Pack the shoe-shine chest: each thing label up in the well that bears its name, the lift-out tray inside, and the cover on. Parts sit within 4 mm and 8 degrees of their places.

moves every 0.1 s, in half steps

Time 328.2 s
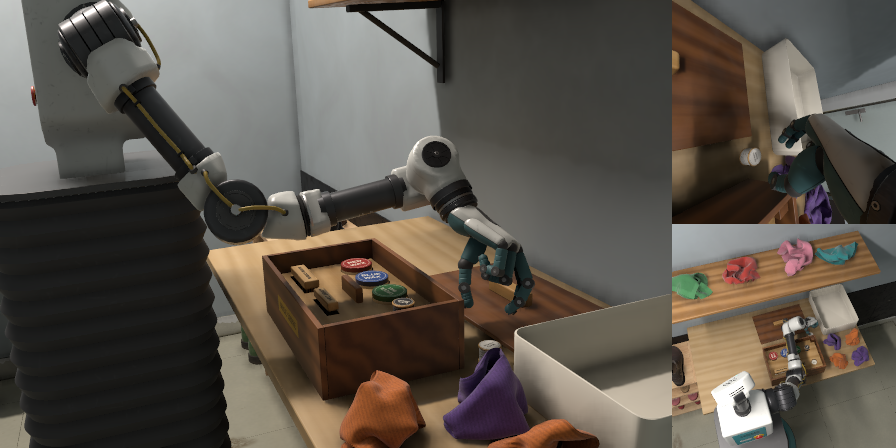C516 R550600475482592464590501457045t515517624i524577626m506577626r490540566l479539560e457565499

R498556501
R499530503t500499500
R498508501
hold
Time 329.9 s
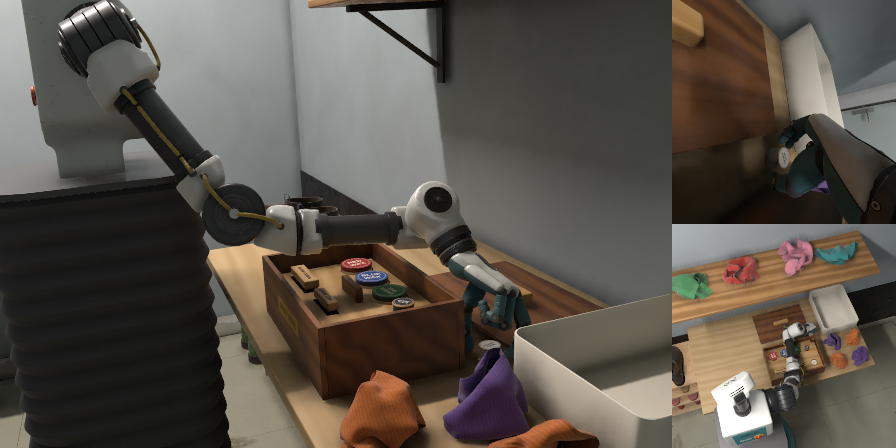C516 R550615475483591463590500457046t515516624i524577626m506577626r490540566l479539560e455567502

Rt500512500i500488500m500488500
Ri500487500m500488500
Rt500511500i500492500m500492500
Rt500499500i500498500
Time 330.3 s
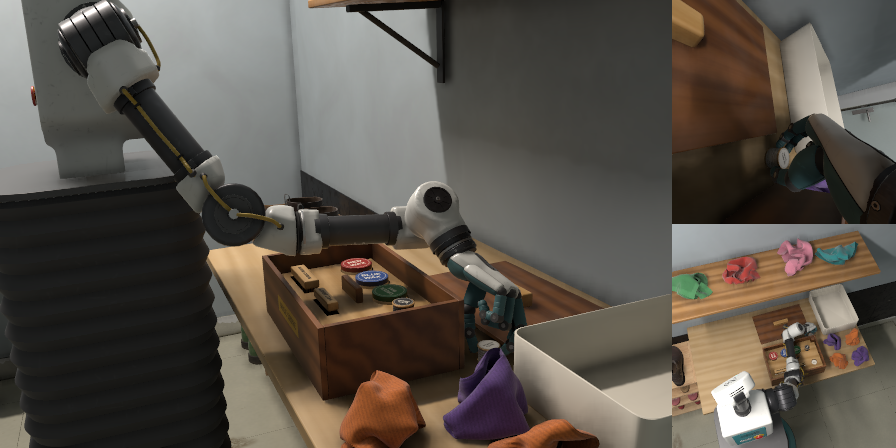C516 R550615475483591463590500457027t515525625i524567626m506567626r490540566l479539560e455567502

Rt500504499i500497499m500497499r500500499
Rt501510497i499494498m500495497r500500497l500500497
Rt501515496i499493498m500494497
Rr500500497
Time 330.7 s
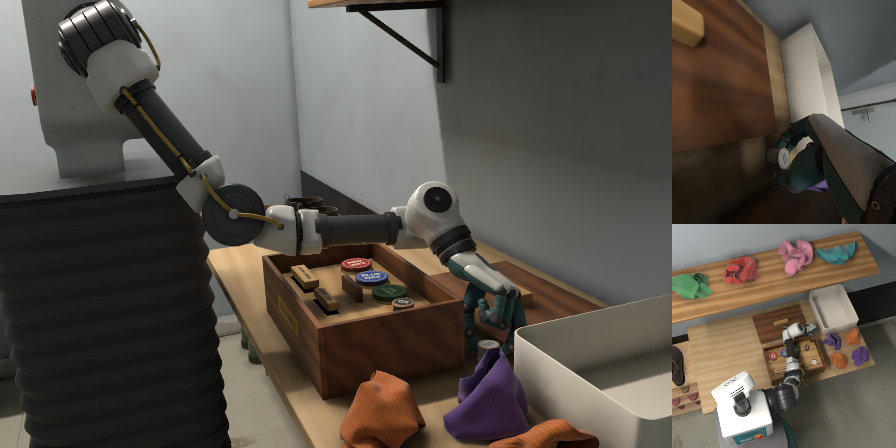C516 R550615475483591463590500457025t515526624i524566625m506566625r490540563l479540557e455567502

R498482501t501515496i499492498m500493498r500500497l501501498
R498464501l501501498
R496444501t502514497r500500497l501501498
R492426501r500501497l500500498
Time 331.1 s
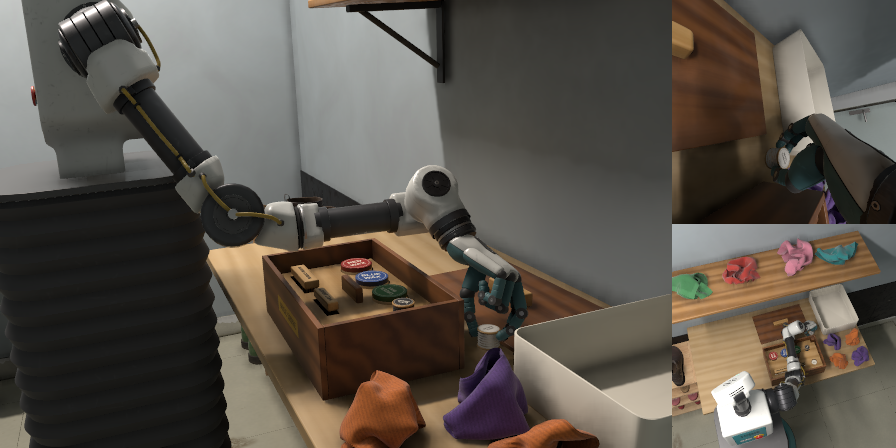C516 R549607475483591463590499457025t515526624i524566625m507566625r490540560l479541555e455566501

R487408500
R483396500r500501497l500500498
R472394500
R463392497
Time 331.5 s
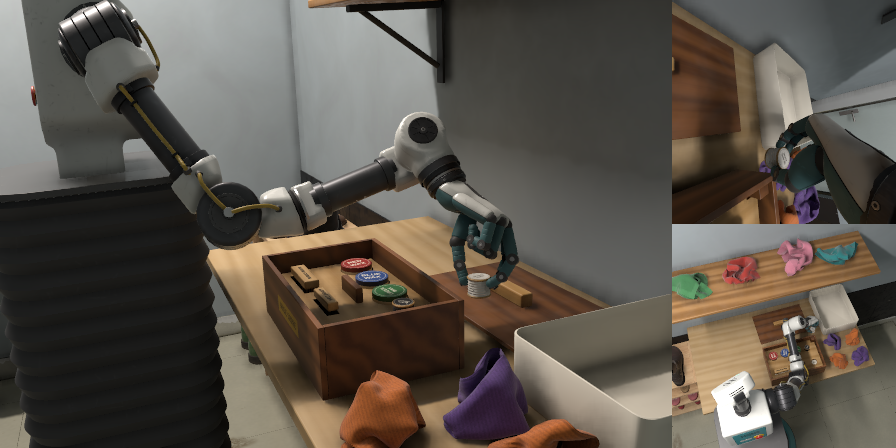C516 R545585474484592463590499457025t515526624i524566625m507565625r490541557l478541552e455565495

R445404497r500501498l500501498
R428418497
R411438495
R397460494
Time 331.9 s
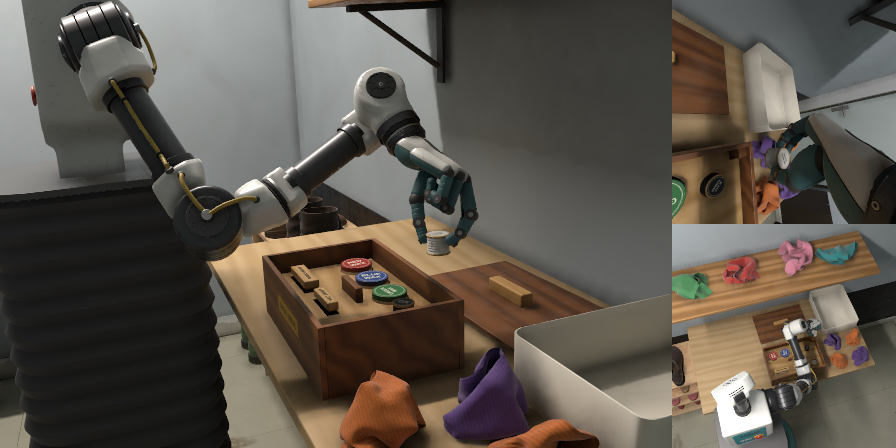C516 R529570473484592463591499458025t515526624i524566625m507565625r490542556l478542551e449565484

R393488493
R395508492
R400530495
R409552496
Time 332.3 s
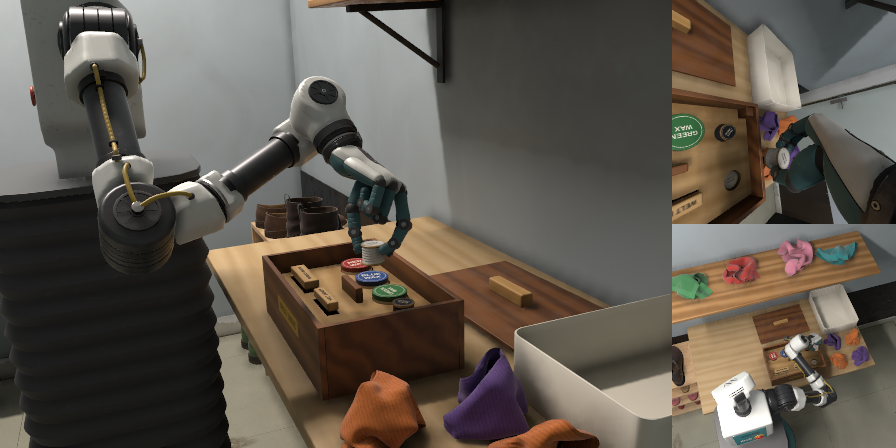C516 R506574471484591463591499458025t515526624i524566625m507565625r490542556l478542551e431558462

R434572499501502502500
R453586500
R475580503
R491566504
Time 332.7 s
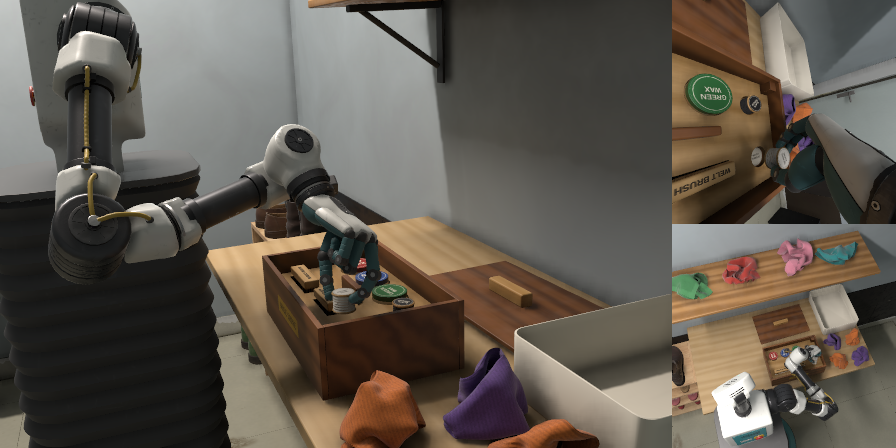C516 R497591471483591463590500457025t515526624i524566625m507565625r490542556l478542551e415561460

R499540503
hold
R499500503
hold
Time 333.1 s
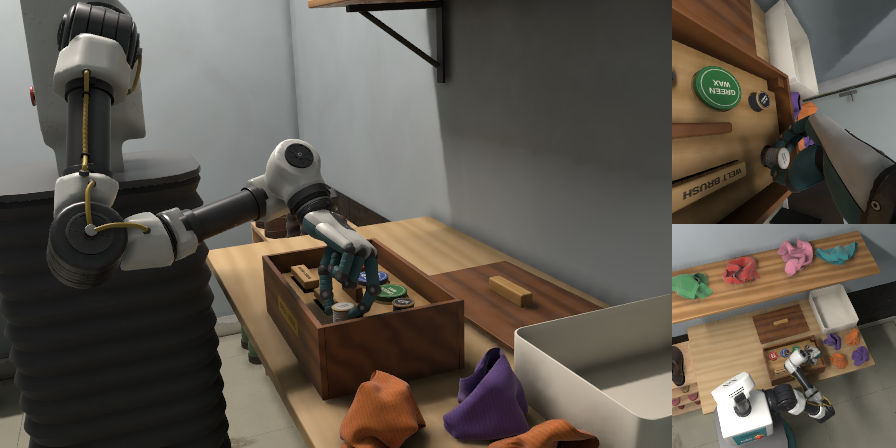C516 R497595471483591463590500457025t515526624i524566625m507565625r490542556l478542551e412564464

hold
R503498501504500500500
R504500500510500498500
R503502501510500498500
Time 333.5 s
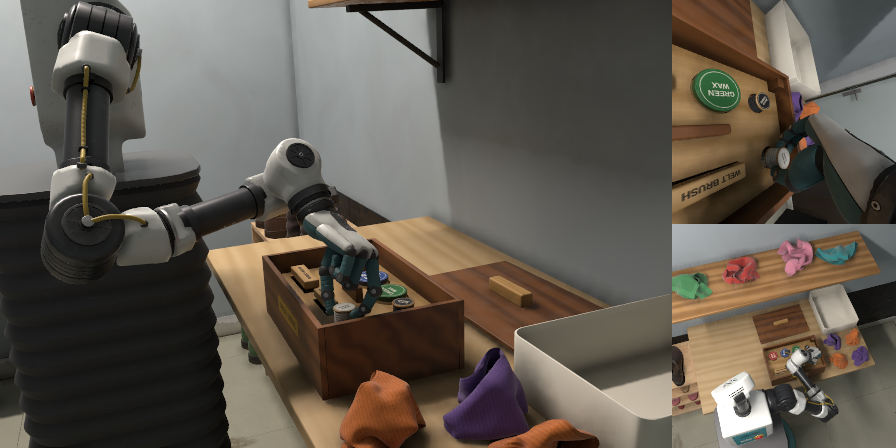C516 R497595471483593466590501457025t515526624i524566625m507565625r490542556l478542551e413561460

R501502502
R501506504
R501510504
R500512504
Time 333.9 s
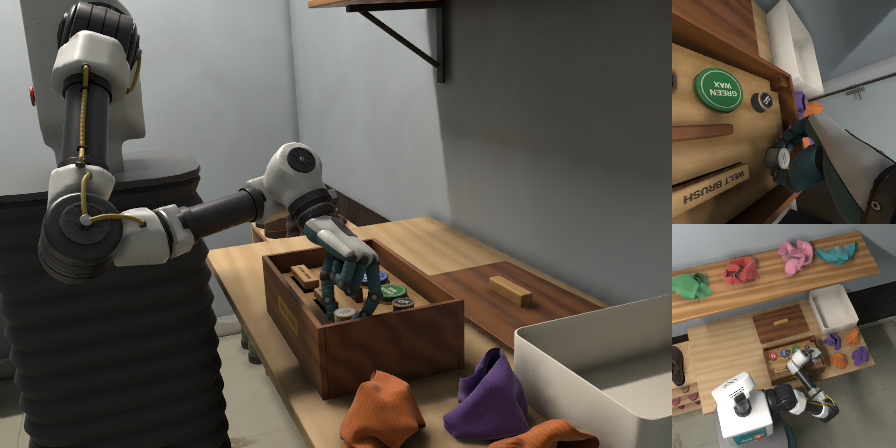C516 R498597471483593468590501457025t515526624i524566625m507566625r490542556l478542551e413560459

R499510503
R499508503
hold
hold
Rt501509498i499496499m500495499r500501500
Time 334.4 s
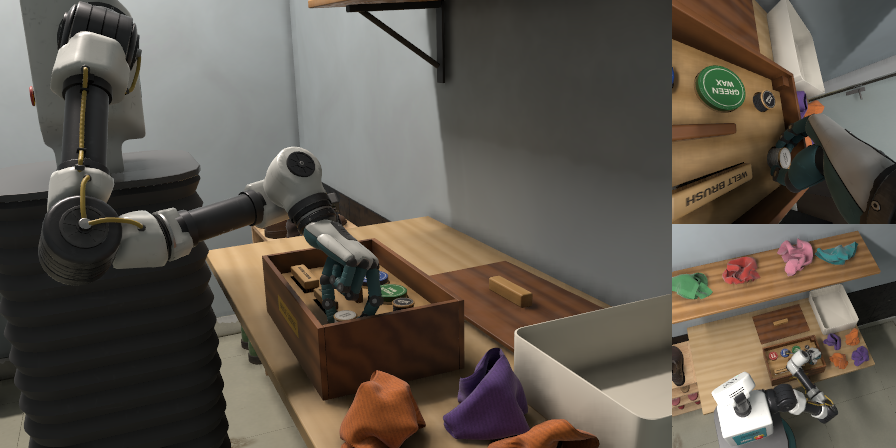C516 R498599471484594469590501457025t516526624i524565625m507566626r490542556l478542551e412561460

Rt500501500i500499500m500499500r500501500
Rt500498500i500502500m500502500r500499500
Rt500496500i500504500m500504500r500499500
Rt500493500i500509500m500509500r500499501l500499501
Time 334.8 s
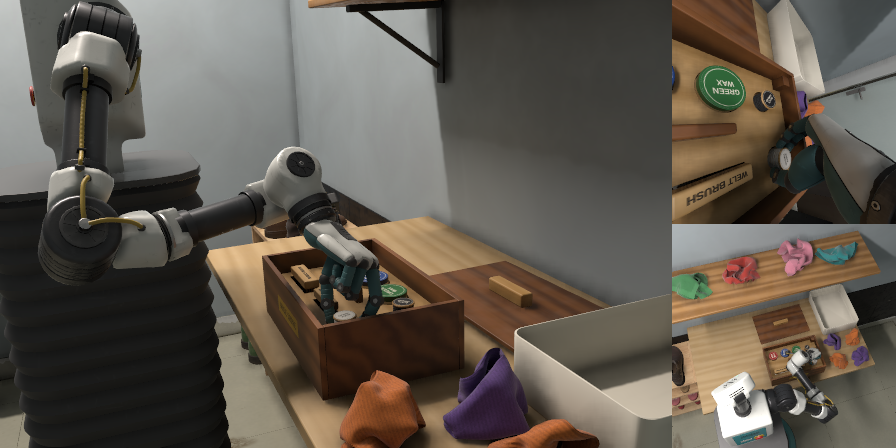C516 R498599471484594469590501457030t515523624i524567625m507569626r490542556l478542551e412561460

Ri500510500m500508499r500498503
Rt500497500i500511500m500505499r500499506l501498505
Ri500509501m500501500r500499504l501499504
R503494503r499502505
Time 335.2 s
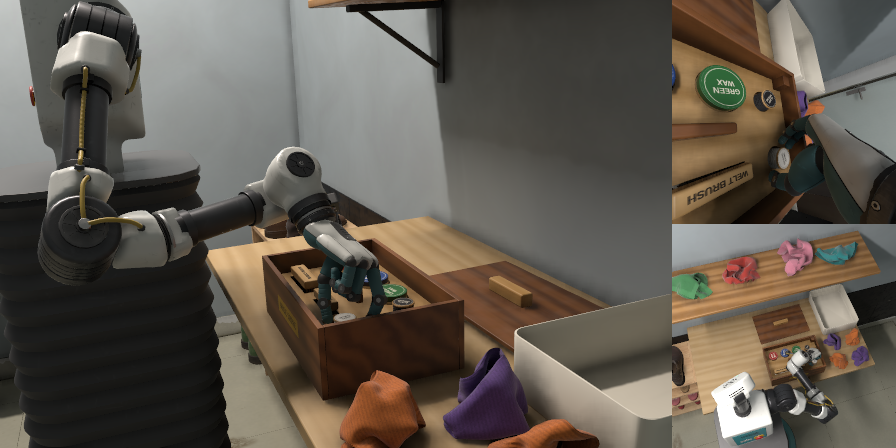C516 R497599471484594469590501457043t515518624i523577625m507576625r490540561l479540555e412561460

R503482503m500499500r500501504l501499503
R507466508500498500500i501500500
R516456515502494499500i500496500r500500502l500499503
R531452527503490497500r500499501l500500502
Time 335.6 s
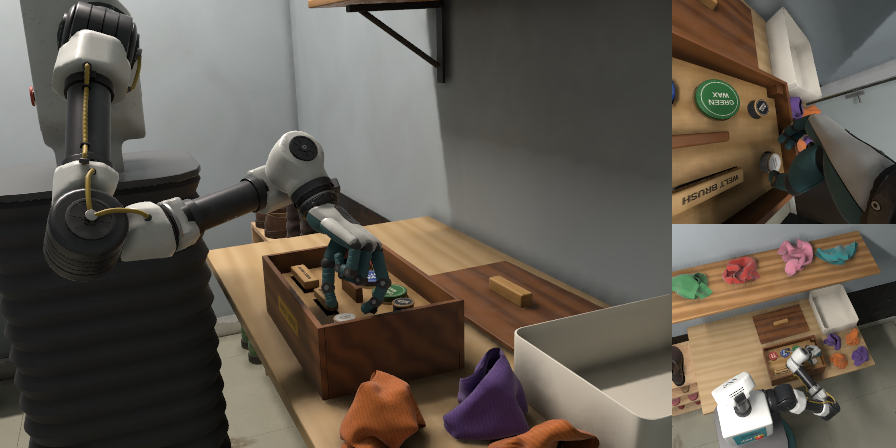C516 R500592473485594469591501460043t515518624i524577626m507575625r490541565l479539558e415559458

R552452542505482496500i500496500r500499501
R567460554509478496500r500499501
R576472561511476496500
R581482563511474494500
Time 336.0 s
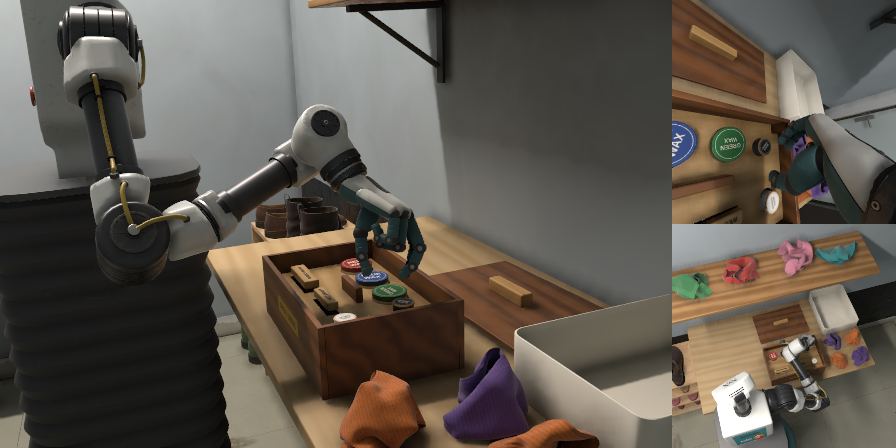C516 R515585484493596474597501475041t515518624i524575626m507575625r490540566l479539559e426566469

R581488563511472494500
R581492563511472496500
R581496563512472498500
R583498563513472495500
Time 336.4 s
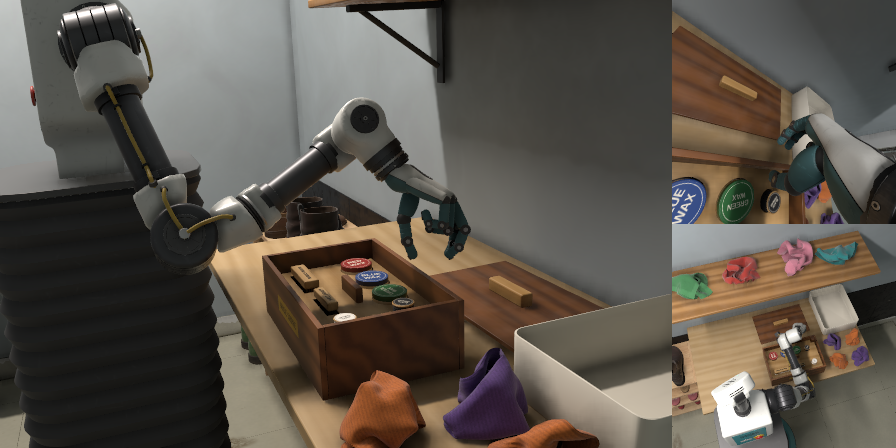C516 R534584498499598482600500497041t515518624i524574626m507575625r490540566l479539559e439571487

R581498563513472495500
R581500562514472497500
R583504561513474500500
R580512560513474500500
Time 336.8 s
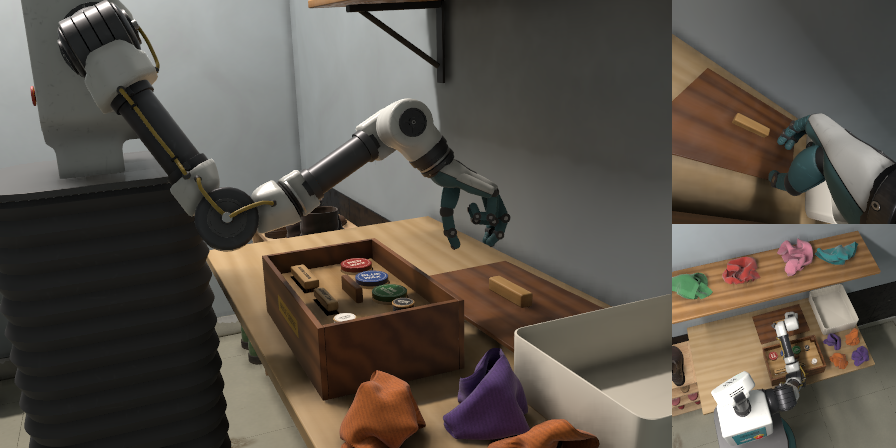C516 R553585512503600491599499517041t515518624i524574626m507575625r490540566l479539559e453568500

R577524559512474498500
R572538554512476498500
R557554545511482500500
R542564531506486500500
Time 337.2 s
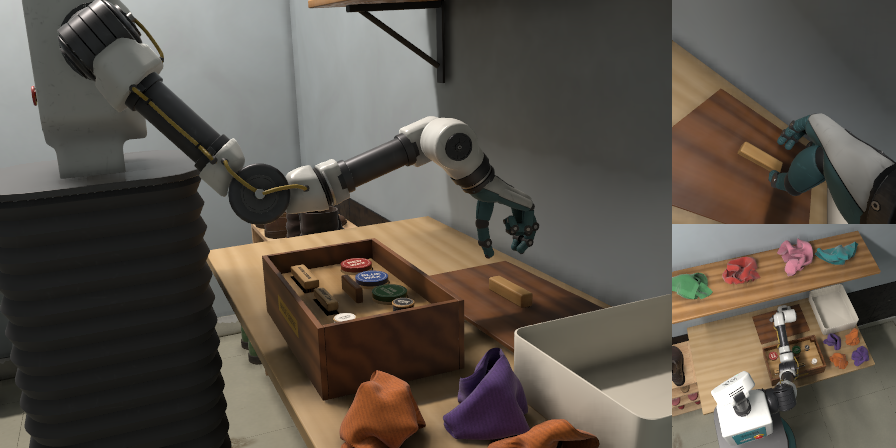C516 R568595524503600500594497533041t515518624i524574626m507575625r490540566l479539559e465560510

R521564516504492499500
R506548504
R498524501
hold
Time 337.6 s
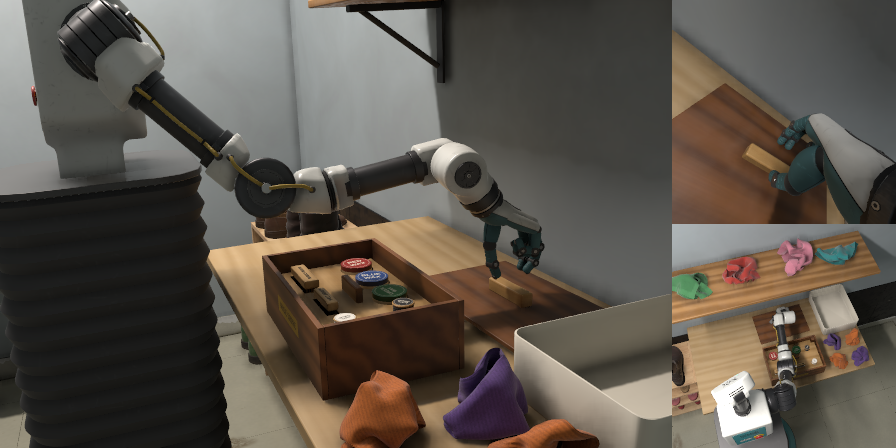C516 R570604525503600501593497536041t515518624i524574626m507575625r490540566l479539559e467559513

hold
R497498499
R497502499t500502500i500498500m500499500
R497510499t500506499i500496499m500497499r500500499
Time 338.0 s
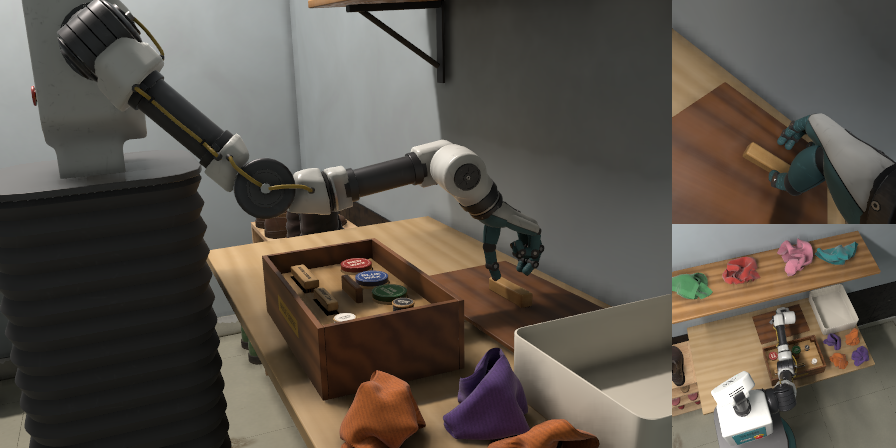C516 R570605525503600501593496535040t515519624i524573626m507574625r490540566l479539559e467559513

R496516500t500502500i500498500m500499500r500501500
R496518500t500506499i500496499m500497499r500500499
R496518500t500499500i500501500m500500501r500500501
R498518501
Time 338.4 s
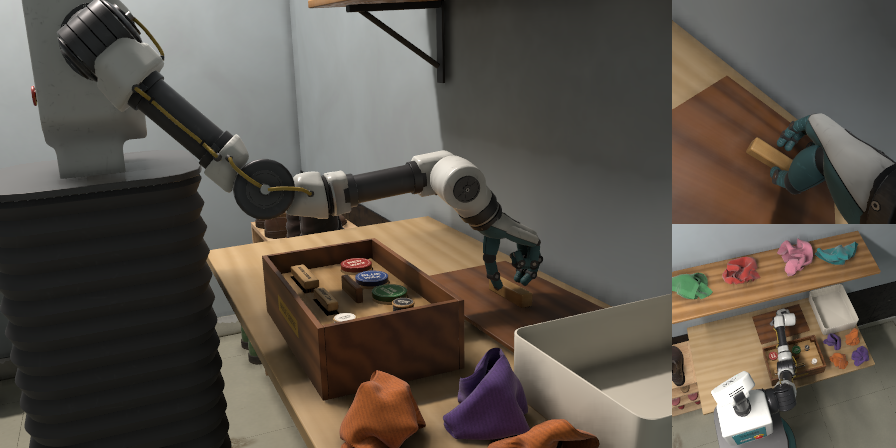C516 R570609524503600501593496535033t515523624i524571625m507572625r490540566l479539559e466559513

R498518501
R498518501
R496516501
hold
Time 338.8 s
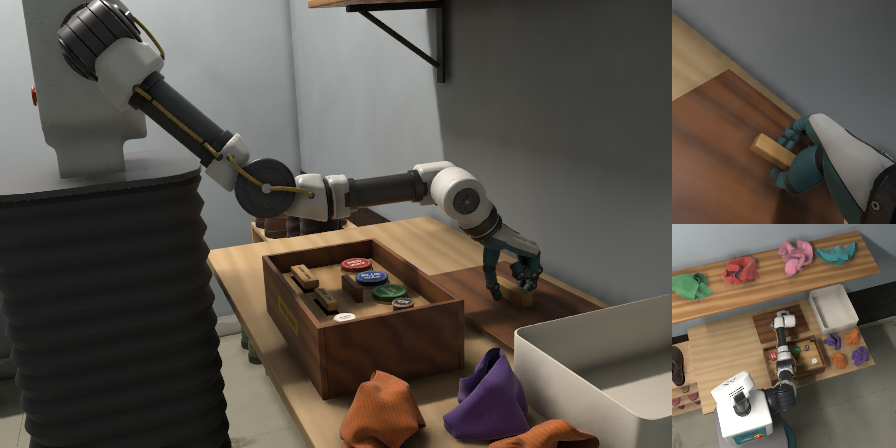C516 R570614524503600501594496535036t515521624i524572625m507573626r490540566l479539559e467559514

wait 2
R498498501t500502500i500497500m500496499
Rt500511500i500489500m500487499
Ri500489500m500488500
Rt500511500i500488500m500489500
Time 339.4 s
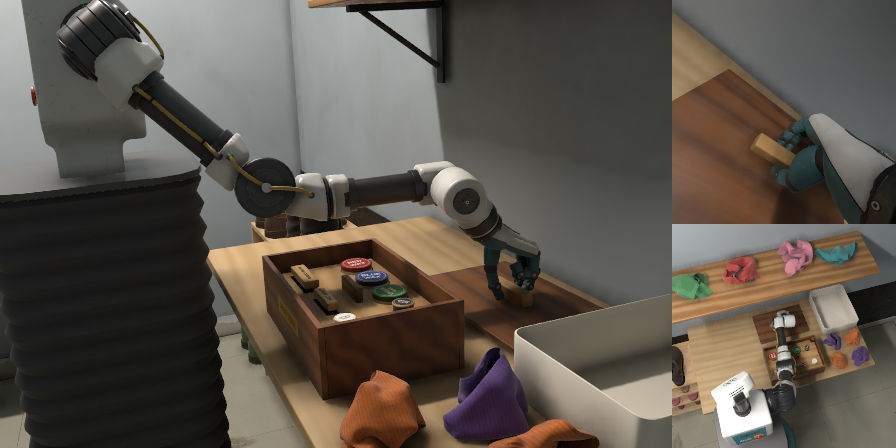C516 R570614524503600501594496535022t515528624i524565626m507564626r490540566l479539559e467558514

Rt500501499i499499499m499499499
Rt501514495i498494497m499494496r500500498l500501499
Rt503526490i498489495m499489493r500500497l501500497
Rt503530488i498485495m499485493
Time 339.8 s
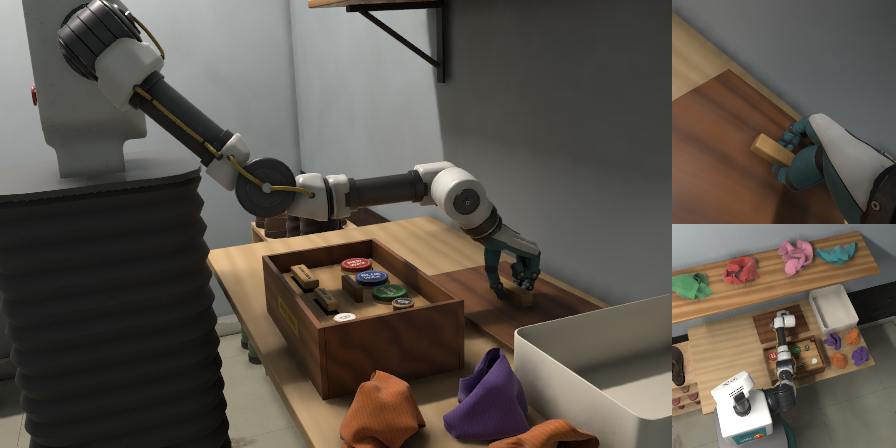C516 R570614525503600501594497535020t515529624i523564625m506564625r490540565l479539559e467559514

R496496501t503528489r500500497l501500497
R496484501t503528489i498484495m499484494r500500497
R498466501l500500498
R500440500m500485493r500500497l500500498
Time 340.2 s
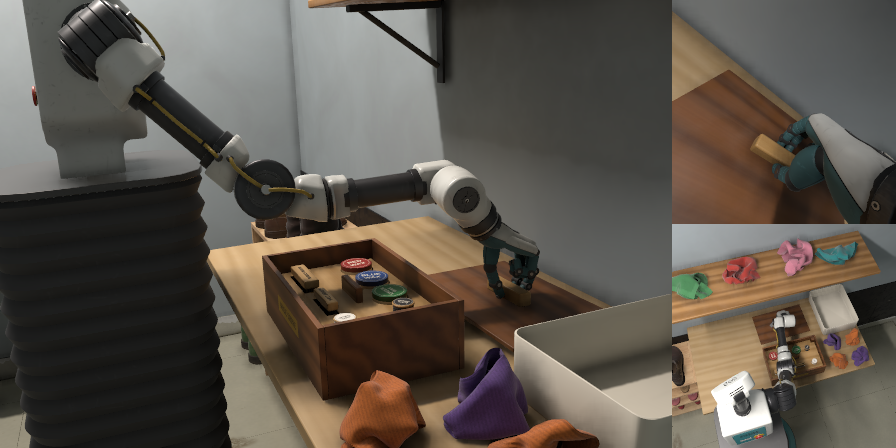C516 R569612524503600501594497535018t515530624i524563625m506563625r490540561l479539555e466559513

R501420502
R499404503t504530488r500500497l500501498
R498394501
R498400501
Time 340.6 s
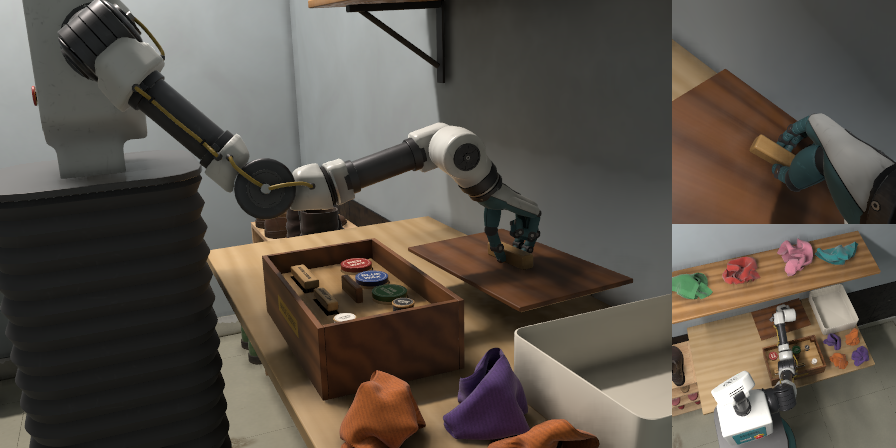C516 R570594524504600501594496535018t515529624i525562625m507563625r490540558l479540553e467558511

R499416503i497486495r500501498l500501499
R499444503
hold
Rr499502499l500501499
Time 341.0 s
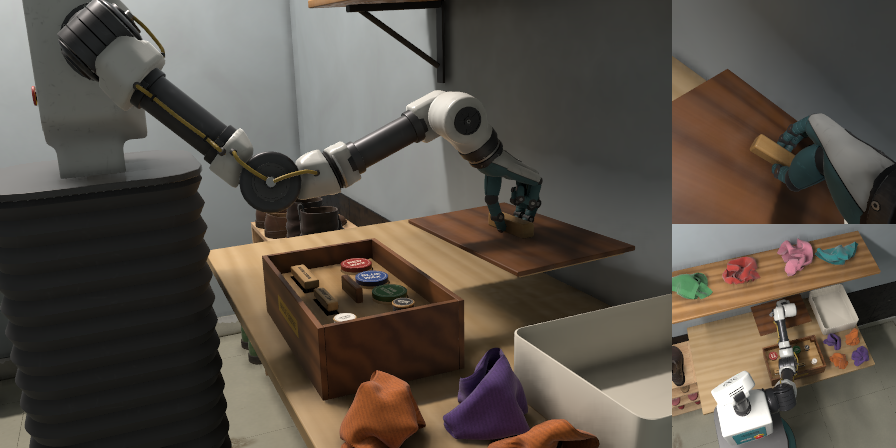C516 R570583525503600501594496535018t515529624i524562625m507563625r491541557l478541552e469556511

hold
hold
hold
R496494501e501486497
Re497476499
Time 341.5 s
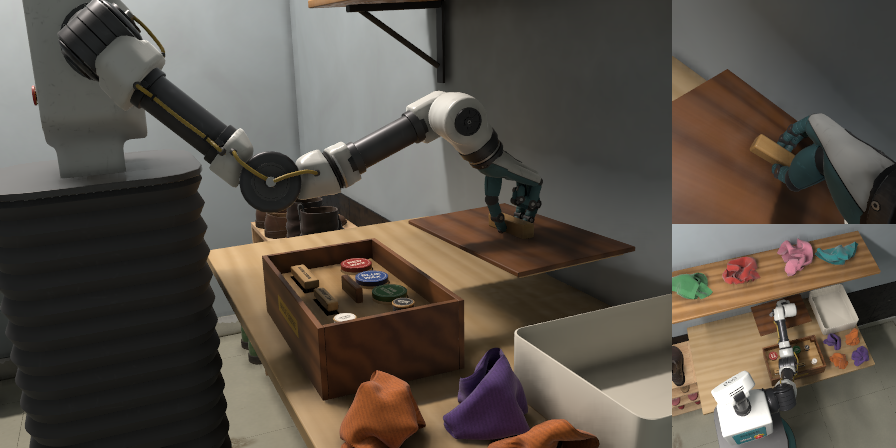C516 R570583525503600501594496535018t515529624i524562625m507563625r490542556l478542551e469555511

Re496468500
Re496466501
Re496464501
Re498464501
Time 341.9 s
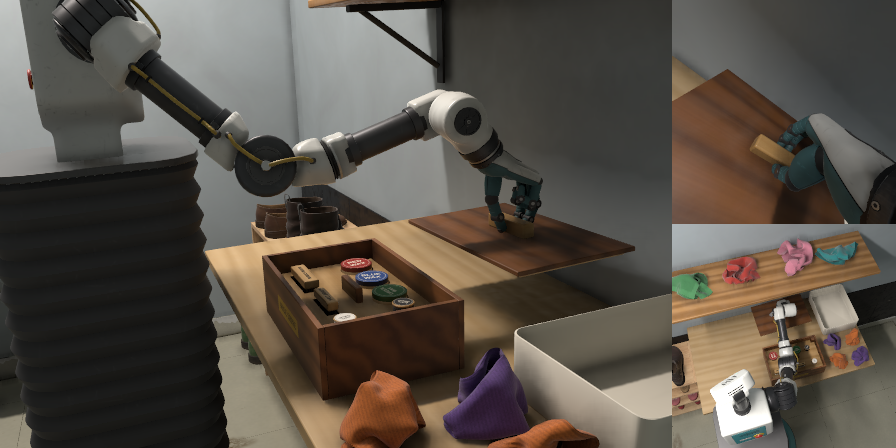C516 R570583524503600501593497535018t515529624i524562625m507563625r490542556l478542551e468549511

R496494501e498466501
Re500470500
Re500476500
R496492501
